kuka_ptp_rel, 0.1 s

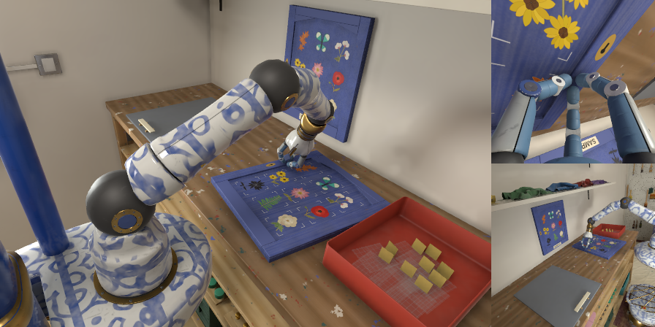R joints 10 56 30 74 3 47 -77, 642 185 34, 6 45 -89, 12 88 45, 8, tips 0 -11 146, 11 7 147, -10 6 147. Torso joints 493. Base. Camera -29 -462 593, 51 68 -53, 81 -59 3

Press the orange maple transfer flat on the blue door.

PTP_REL {A1 -0.10, A2 0.22, A3 -0.05, A4 -0.49, A5 -0.04, A6 0.25, A7 0.01}
GRIP(7.6)
